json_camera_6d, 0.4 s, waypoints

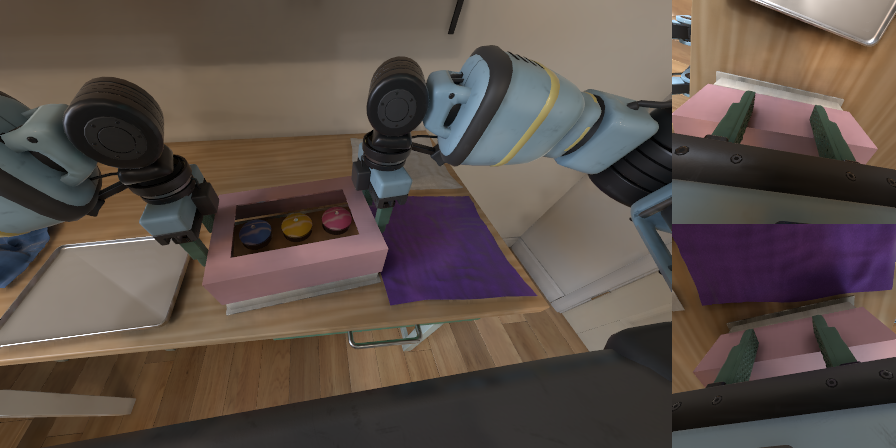R 72 -21 433, -1 64 77, 22 75 -62, 61. L -219 31 389, 1 65 76, -22 -74 63, 62. Base. Head -8 50. Camera 405, 0 -64 -77
{"right": {"position": [0.072, -0.021, 0.433], "rotation": [0.976, -0.161, 0.147, 0.218, 0.750, -0.624], "gripper": 0.061}, "left": {"position": [-0.219, 0.031, 0.389], "rotation": [-0.976, 0.170, -0.137, -0.218, -0.744, 0.632], "gripper": 0.062}, "base": [0.000, 0.000, 0.000], "head": [-0.140, 0.873]}

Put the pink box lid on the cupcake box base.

{"right": {"position": [0.069, -0.015, 0.438], "rotation": [0.976, -0.157, 0.149, 0.216, 0.751, -0.624], "gripper": 0.061}, "left": {"position": [-0.216, 0.036, 0.395], "rotation": [-0.977, 0.168, -0.129, -0.212, -0.745, 0.633], "gripper": 0.062}, "base": [0.000, 0.000, 0.000], "head": [-0.142, 0.873]}
